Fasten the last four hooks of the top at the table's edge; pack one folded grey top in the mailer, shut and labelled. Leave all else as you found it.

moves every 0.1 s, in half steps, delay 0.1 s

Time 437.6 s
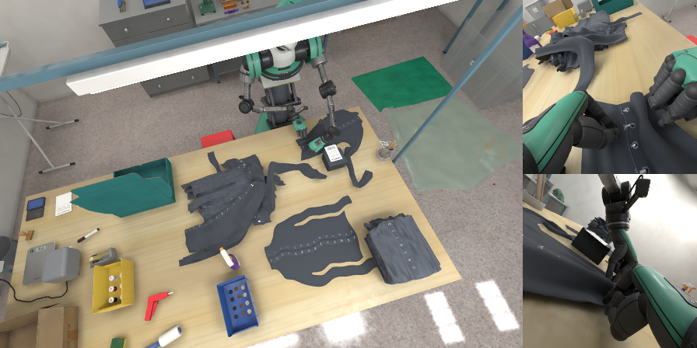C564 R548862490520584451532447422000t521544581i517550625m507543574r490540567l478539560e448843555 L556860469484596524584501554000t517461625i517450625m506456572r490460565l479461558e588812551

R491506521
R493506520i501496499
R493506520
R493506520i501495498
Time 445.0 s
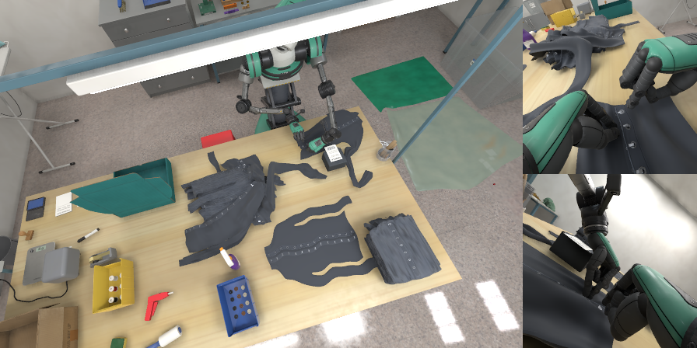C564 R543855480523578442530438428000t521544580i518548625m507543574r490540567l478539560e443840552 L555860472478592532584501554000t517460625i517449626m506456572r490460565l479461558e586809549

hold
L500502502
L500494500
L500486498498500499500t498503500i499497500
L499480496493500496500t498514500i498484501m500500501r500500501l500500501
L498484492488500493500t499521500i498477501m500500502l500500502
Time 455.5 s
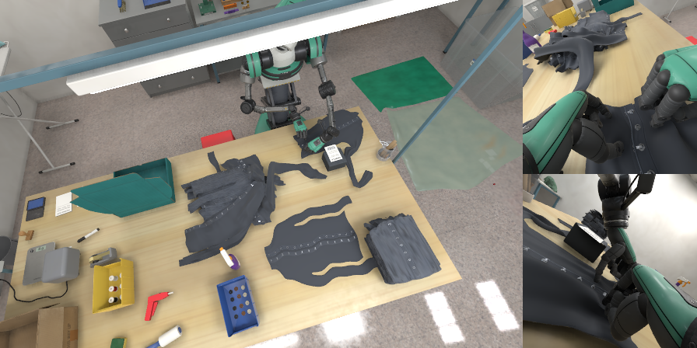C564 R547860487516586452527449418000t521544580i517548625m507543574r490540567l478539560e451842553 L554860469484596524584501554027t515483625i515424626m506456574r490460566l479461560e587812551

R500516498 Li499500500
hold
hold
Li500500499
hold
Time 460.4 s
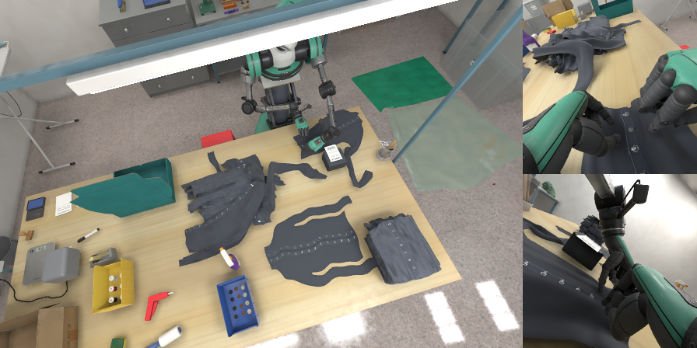C564 R550855487517585450527447420000t521544580i518547624m507543574r490540567l478539560e453842552 L554858471480594529584501554008t515470625i515437626m506456574r490460566l479461560e587811550

Lt500495500i501506500
Lt500495500i501506500
Lt500495500i501506500
Lt500495500i501505500
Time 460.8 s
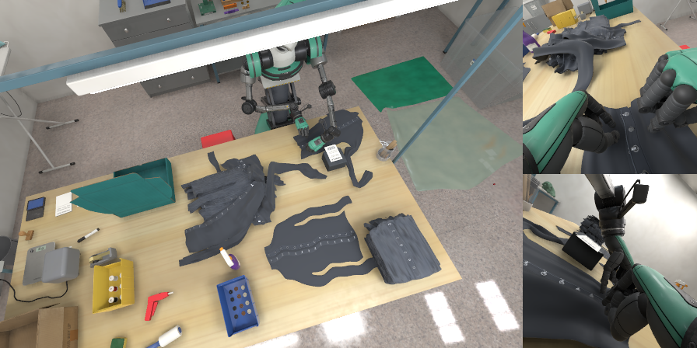C564 R550855487517585450527447420000t521544580i518547624m507543574r490540567l478539560e453842552 L554858471480594529584501554000t515464625i516445626m506456574r490460566l479461560e587811550

Lt500495500i500504499
Lt500498499i500503499
Lt500498499i500503499m500500499r500500499l500500499
hold
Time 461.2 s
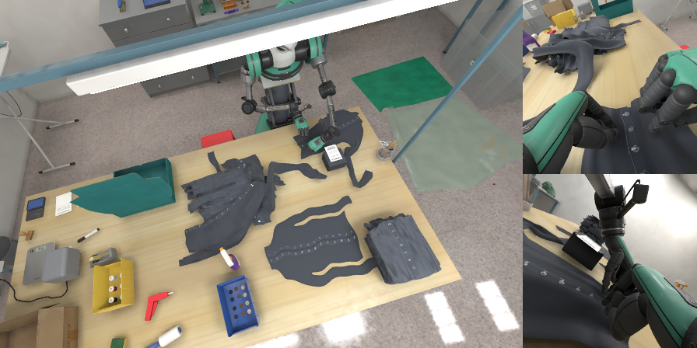C564 R550855487517585450527447420000t521544580i518547624m507543574r490540567l478539560e453842552 L554858471480594529584501554000t515461625i517448626m506456574r490460566l479461560e587811550

Lm500500498r500500498
Ll500500499
hold
hold
R500498502
hold
R500498502498500500500
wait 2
R510504491500496500500 L500504500r500499500
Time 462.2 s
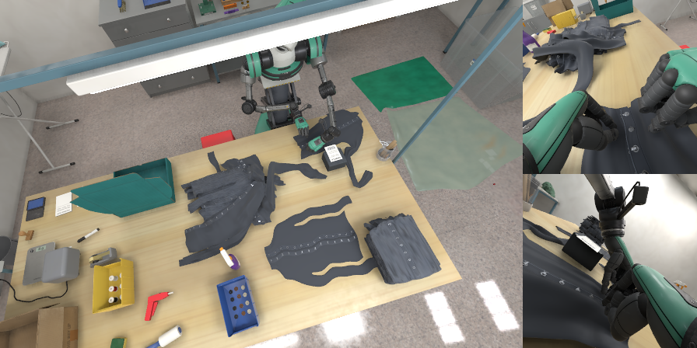C564 R550855487517584449527446420000t521544580i518547624m507543574r490540567l478539560e453842552 L554858471480594529584501554000t515461624i517448626m506456572r490460564l478461558e587811550

R520506483500492500500 L498508500502500501500
R525508477500490500500 L498510500
R525508477500492500500 L498508500
R520514481500494500500e513492485 L500506500
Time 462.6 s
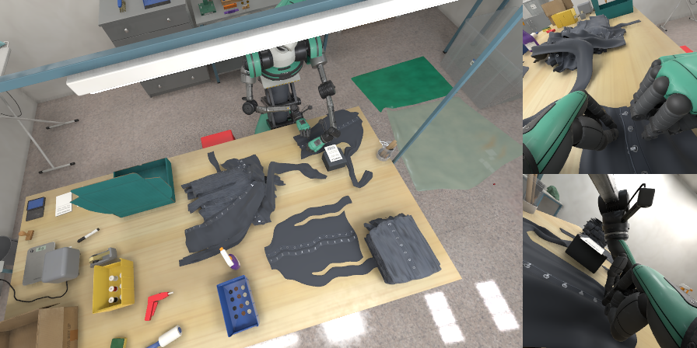C564 R553856485519584450530446421000t521544580i518547624m507543574r490540567l478539560e455841551 L554859471479593530584501554000t515461624i517448626m506456572r490459564l478461558e586810550

R515520484 L500506502
R506522490 L500508502
R503520497 L498510500
R500516500 L498512500502500501500
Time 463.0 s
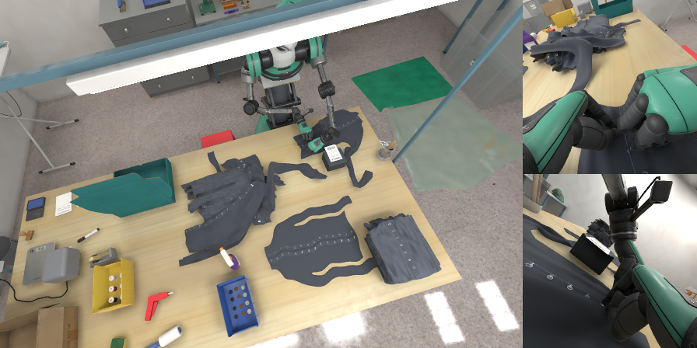C564 R556859481520584450532446422000t521544580i518548624m507543574r490540567l478539560e457840549 L554860471479593530584501554000t515460624i517449625m506456572r490459564l478461558e586811550

R500516498 L499514502
R501512494i499500500
R502510489
R503508485
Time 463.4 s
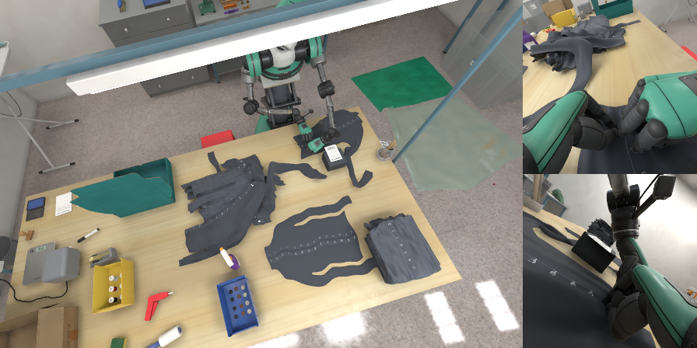C564 R557861481521584450532446422000t521544580i518548625m507543574r490540567l478539560e457841549 L554860471479593531584502554000t515460624i517449626m506456572r490459564l478461558e585809549

R502510483
R502510483
R503510485
Ri499502501
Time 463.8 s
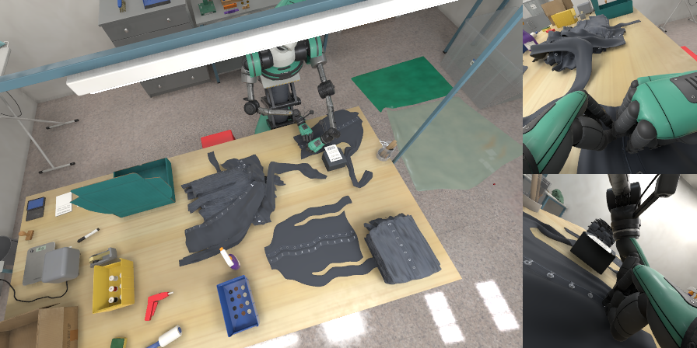C564 R557861479521584450532446422000t521544580i517547624m507543574r490540567l478539560e458840549 L554860471479593531584502554000t515460624i517448626m506456572r490459564l478461558e585810549

R500510492
Ri499503501
hold
Ri499504501
R501510494
R502510489
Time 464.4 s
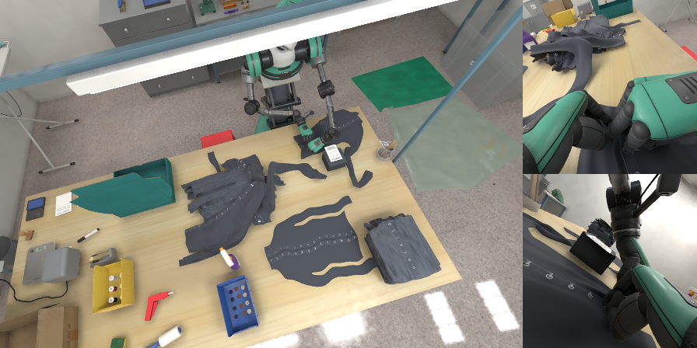C564 R558861478521584450532446422000t521544580i517547624m507543574r490540567l478539560e459840548 L554860471479593531584502554000t515460624i517448626m506456572r490459564l478461558e585810549

R500502492i499504501
R495490497
R488480503i499505502
R483476508502502501500i499505502
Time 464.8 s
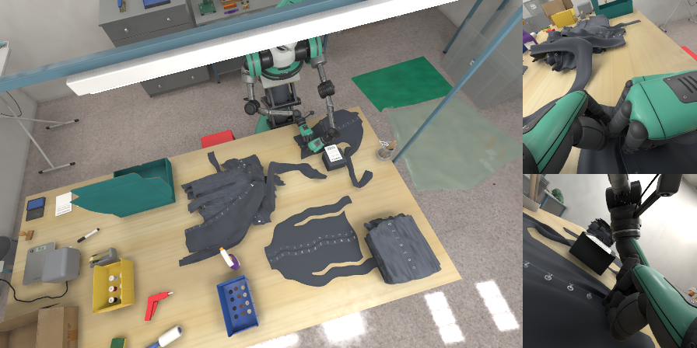C564 R558860478520584450532446422000t521544580i517546624m507543574r490540567l478539560e459840548 L554860471479593531584502554000t516460624i517448626m506456572r490459564l478461558e585810549

R477480514i499502501e479496497
R471486515502504501500i500498500
R467492516504504501500
R469494516504504501500
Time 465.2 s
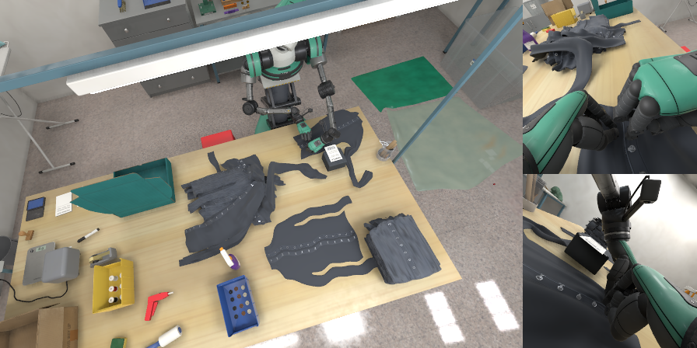C564 R553856480519585451531447421000t521544580i517550625m507543574r490540567l478539560e455840548 L554860471479593531584502554000t516460624i517448626m506456572r490459564l478461558e585810549

R474498512
R487500505502502501500
hold
hold
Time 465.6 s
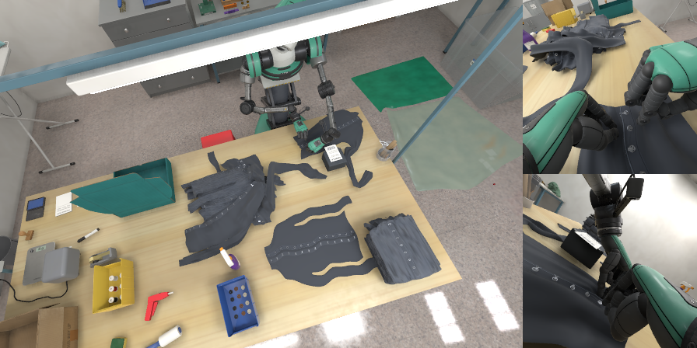C564 R548856483518586452530449419000t521544580i517547624m507543574r490540567l478539560e451840549 L554860471479593531584501554000t516460624i517448626m506456572r490459564l478461558e585810549

hold
hold
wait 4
R502504489
R502508483 L497512505
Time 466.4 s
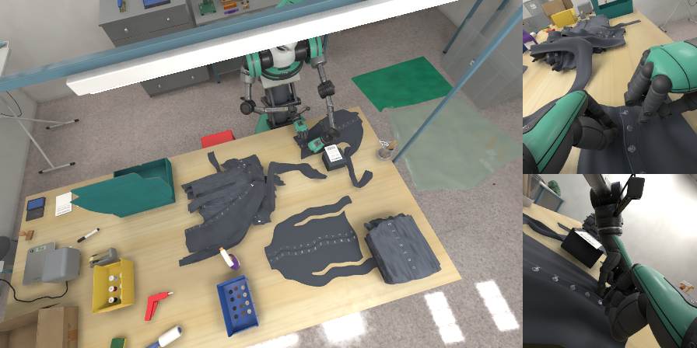C564 R548856483517586453530450419000t521544580i517547624m507543574r490540567l478539560e451840549 L554860471479593531584501554000t516460624i517448626m506456572r490459564l478461558e585810549

R503512479 L498514507502500500500
R504514483 L498514507502500501500
R503516487 L500514508
R502518491 L498512509502500501500
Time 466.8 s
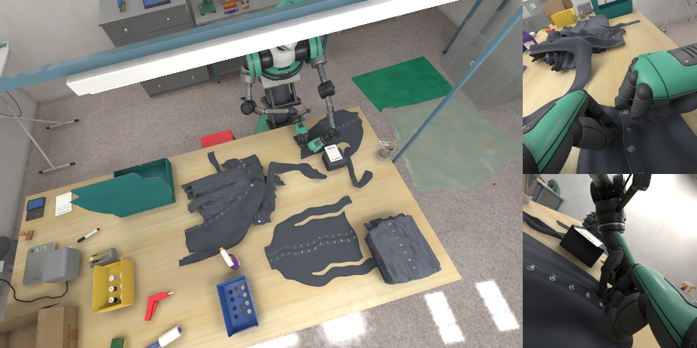C564 R549858479517586453530450419000t521544580i517547624m507543574r490540566l478539560e452840548 L554860472478593531584502554000t515459624i517448626m506456572r490459564l478461558e586810549

R501516496
R501512498
R500510500
R500510500
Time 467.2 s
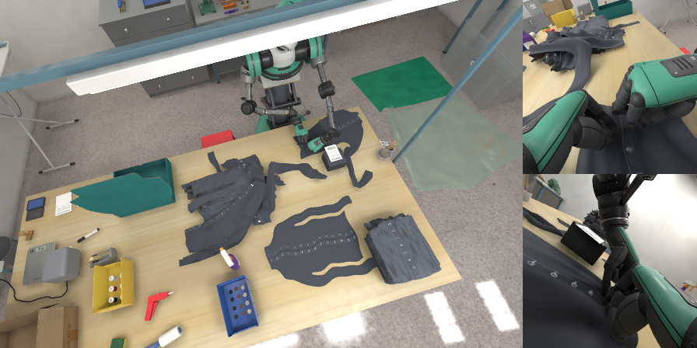C564 R549861479517586453530450419000t521544580i517547624m507543574r490540567l478539560e453840549 L553860472478592531584502554000t515459624i516448626m506456572r490459564l478461558e586811550

R500508498 L499514506504500501500
R501508496 L498514509
L498514511507500502500
R501506496 L501514512
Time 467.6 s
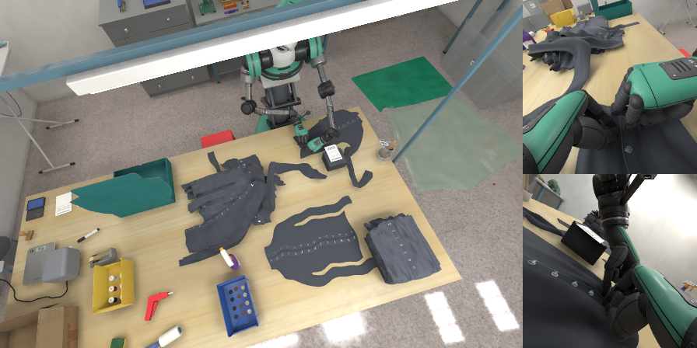C564 R549861478518586452530449419000t521544580i517547624m507543574r490540566l478539560e453840549 L553860473478592533584502554000t515459624i516447626m506456572r490459564l478461558e586811550

R501506496i500502501
L501512506502500501500
Ri500503501
Ri499503501
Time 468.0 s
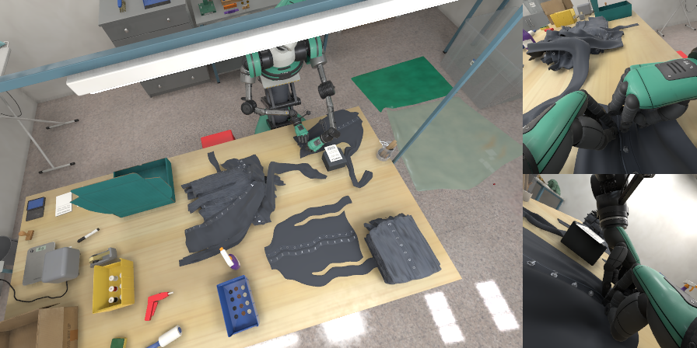C564 R549861478518586453530449419000t521544580i518547624m507543574r490540566l478539560e453840549 L553860474476591534584502554000t515458623i516447626m506456572r490459564l478461558e586812550

hold
R500502498i499503501
R498490500
R495482505
R493478512e488494495
R490480517i500499500
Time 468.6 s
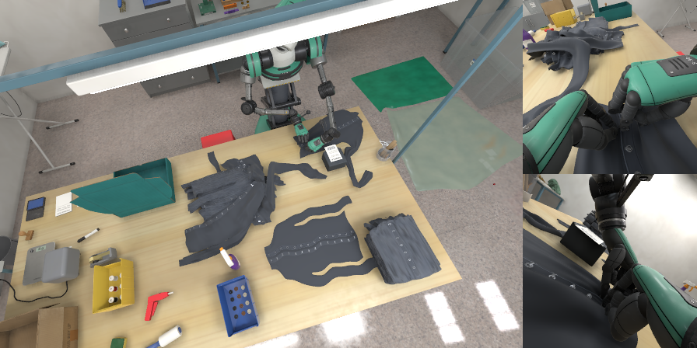C564 R549860478517586453530450419000t521544580i517549625m507543574r490540567l478539560e453840549 L553860474476591534584502554000t515458623i516447626m506456572r490459564l478461558e586812550

R486484520
R490490519i500498500
hold
hold
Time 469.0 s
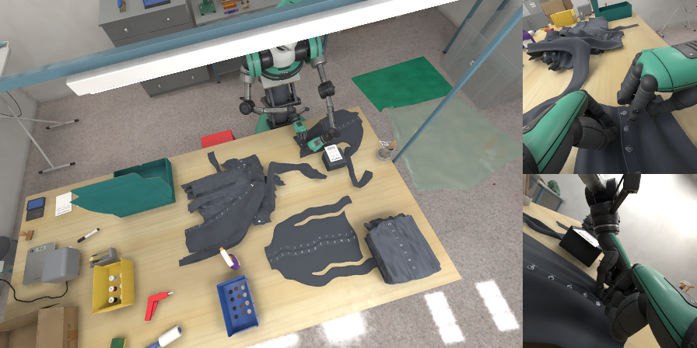C564 R547856482517586453530450419000t521544580i517549625m507543574r490540566l478539560e450840549 L553860474476591534584502554000t515458623i516447626m506456572r490459564l478461558e586811550

hold
hold
R494504493498498500500 L501508504
R489506488498498499500 L500502502
R484508485498498499500 L500498500
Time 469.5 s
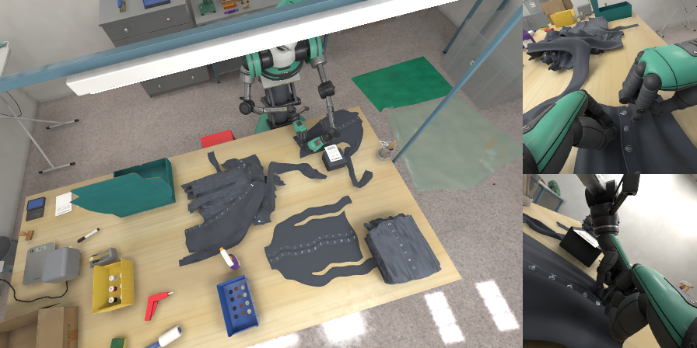C564 R547856483518586452530449419000t521544580i517547624m507543574r490540566l478539560e449840549 L553860474476591534584502554000t515458624i516447626m506456572r490459564l478461558e586811550

R486506487498498499500 L500494498
R486506487498496499500 L501494496498500499500i501504499
R486506487498496499500 L502496493495500497500
R486510487 L502502493
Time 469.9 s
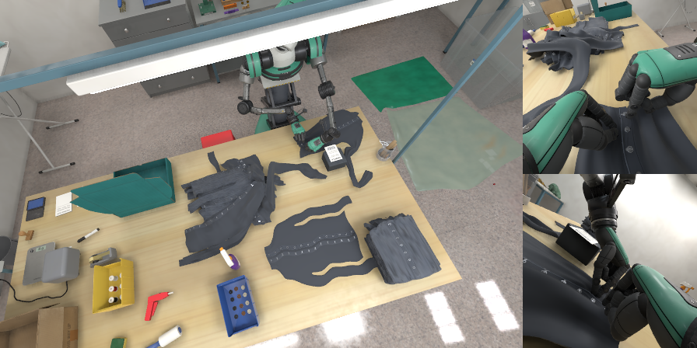C564 R544857480519585451531448421000t521544580i517547624m507543574r490540567l478539560e446839549 L553859473476591534584501554000t515460624i516448626m506456572r490459564l478461558e586811550

R491514488 L501506494497500497500
R494518493498500500500 L499510496i500503499
R500518498 L500510500
R500518500 L500510502
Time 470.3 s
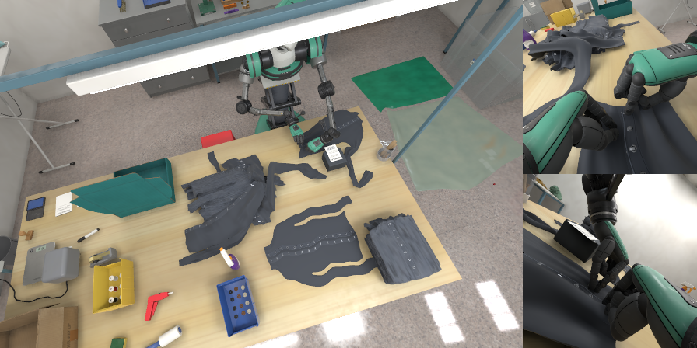C564 R542860477520585451532447422000t521544580i517547624m507543574r490540567l478539560e444839550 L553860472478592532584501554000t516461624i517449626m506456572r490459564l478461558e586810549

R500514498 L500512502
R500512498 L500514500
Ri500502501
hold
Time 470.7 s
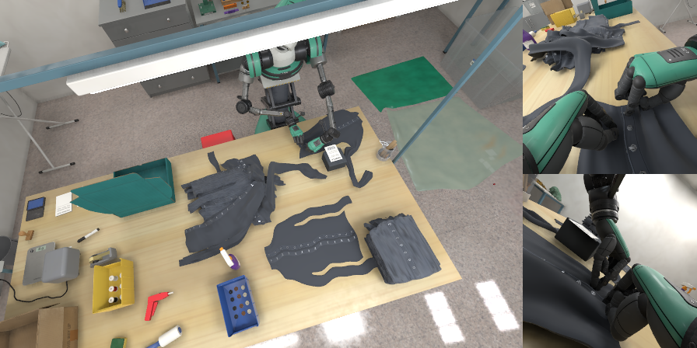C564 R542861477520584450532446422000t521544580i517547624m507543574r490540567l478539560e444839550 L553860472478592532584501554000t516460624i517449625m506456572r490459564l478461558e585810549

hold
R501510494 L499512502
R502510491 L499512504502500501500
R503510489 L499512504
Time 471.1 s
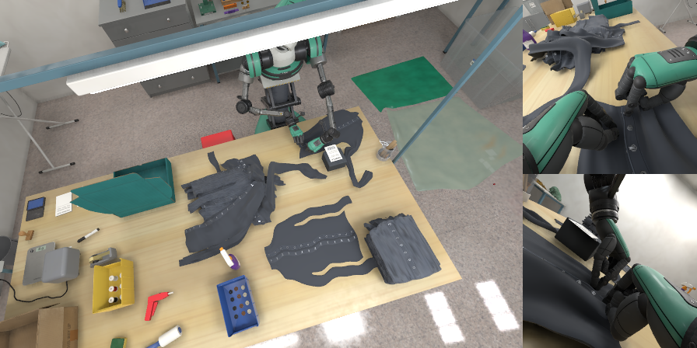C564 R542861477520584450532446422000t521544580i517548625m507543574r490540567l478539560e444839550 L553860472478592532584501554000t516460624i517449625m506456572r490459564l478461558e585810549

R503510489i499501500 L499512504
R501510487 L498512507502500501500
R501510487
Ri499500500
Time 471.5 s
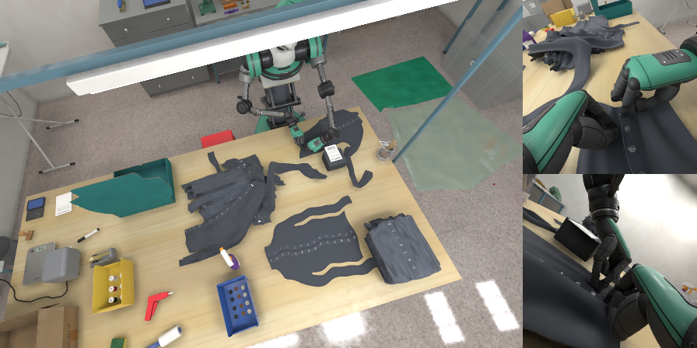C564 R542861476520584450532446422000t521544580i517547624m507543574r490540566l478539560e445839550 L553860473478592532584501554000t515460624i517448626m506456572r490459564l478461558e586811550

Ri499500500
hold
hold
R497504505502500501500i499501501
R497498511
